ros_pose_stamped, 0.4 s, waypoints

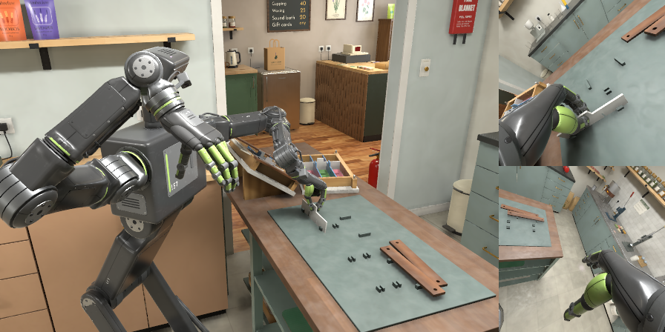R 361 -299 396, 0 1 -100, 100 0 0, 96, tips 15 -12 123, 21 106 124, 4 106 125, -13 107 122, -28 104 102. L 426 295 59, 0 0 -100, -76 -65 0, 0, tips 15 -39 124, 24 -54 125, 6 -53 125, -10 -41 65, -21 -39 58. Base. Camera 724 -896 687, -39 85 -36, 91 40 -3
right_pose: {position: {x: 0.3607, y: -0.2987, z: 0.3959}, orientation: {x: -0.707, y: -0.707, z: -0.001, w: 0.003}}
right_gripper: {position: 0.0960}
right_thumb: {thumb_x: 0.0150, thumb_y: -0.0121, thumb_z: 0.1231}
right_index: {index_x: 0.0211, index_y: 0.1057, index_z: 0.1242}
right_middle: {middle_x: 0.0040, middle_y: 0.1063, middle_z: 0.1253}
right_ring: {ring_x: -0.0125, ring_y: 0.1067, ring_z: 0.1216}
right_little: {little_x: -0.0281, little_y: 0.1044, little_z: 0.1022}
left_pose: {position: {x: 0.4263, y: 0.2955, z: 0.0589}, orientation: {x: 0.909, y: -0.416, z: -0.001, w: 0.001}}
left_gripper: {position: 0.0000}
left_thumb: {thumb_x: 0.0151, thumb_y: -0.0388, thumb_z: 0.1243}
left_index: {index_x: 0.0235, index_y: -0.0536, index_z: 0.1250}
left_middle: {middle_x: 0.0061, middle_y: -0.0532, middle_z: 0.1255}
left_ring: {ring_x: -0.0100, ring_y: -0.0405, ring_z: 0.0647}
left_little: {little_x: -0.0211, little_y: -0.0391, little_z: 0.0582}
base: {forward: 0.0000, left: 0.0000, turn_left: 0.000}

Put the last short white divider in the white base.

right_pose: {position: {x: 0.3606, y: -0.2988, z: 0.3959}, orientation: {x: -0.707, y: -0.707, z: -0.001, w: 0.003}}
left_pose: {position: {x: 0.4263, y: 0.2956, z: 0.0689}, orientation: {x: 0.909, y: -0.416, z: 0.000, w: 0.001}}
left_thumb: {thumb_x: 0.0172, thumb_y: -0.0597, thumb_z: 0.1157}
left_index: {index_x: 0.0215, index_y: -0.0455, index_z: 0.1215}
left_middle: {middle_x: 0.0049, middle_y: -0.0422, middle_z: 0.1204}
left_ring: {ring_x: -0.0099, ring_y: -0.0405, ring_z: 0.0605}
left_little: {little_x: -0.0201, little_y: -0.0391, little_z: 0.0552}
